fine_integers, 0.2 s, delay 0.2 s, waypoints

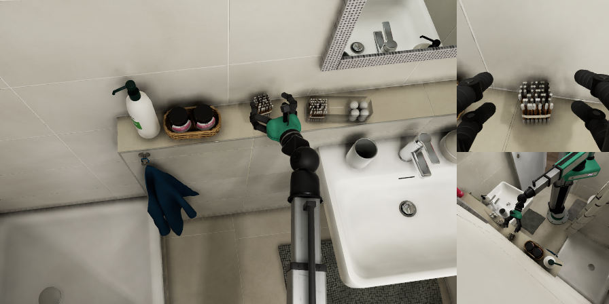R 637 -721 118, 76 -51 -40, -56 -83 0, 82, tips 18 -48 146, 18 50 147, -18 50 147, -18 -50 147. Camera 388 -199 1117, 23 -31 -92, -79 -61 0
63720,-72137,11792,22885,-6945,14944,8172,1839,-4754,14649,1842,5017,14686,-1842,5015,14686,-1842,-5010,14688

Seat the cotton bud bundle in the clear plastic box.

66257,-74595,8792,24131,-7307,13383,7185,1839,-4454,14649,1842,4325,14682,-1842,4233,14683,-1842,-4227,14684
